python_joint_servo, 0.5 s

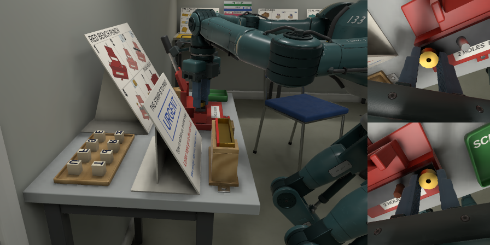R joints 89 23 -82 83 -92 98 73, 508 -83 862, 0 0 -100, -21 -98 0, 25. L joints 88 25 -81 85 -93 98 23, 508 93 862, 0 0 -100, -60 -80 0, 25. Torso joints 259. Base. Camera 489 893 1126, 8 -92 -38, -100 -9 1
right.servo_j([1.548, 0.397, -1.424, 1.454, -1.608, 1.708, 1.267])
right.gripper.move(0.025)
left.servo_j([1.537, 0.430, -1.411, 1.477, -1.616, 1.708, 0.401])
left.gripper.move(0.025)
torso.move(0.259)
base.move(0.000, 0.000, 0.000)

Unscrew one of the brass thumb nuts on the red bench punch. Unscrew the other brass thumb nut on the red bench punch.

right.servo_j([1.562, 0.392, -1.443, 1.442, -1.594, 1.694, 0.136])
right.gripper.move(0.017)
left.servo_j([1.551, 0.436, -1.430, 1.480, -1.596, 1.695, 1.538])
left.gripper.move(0.015)
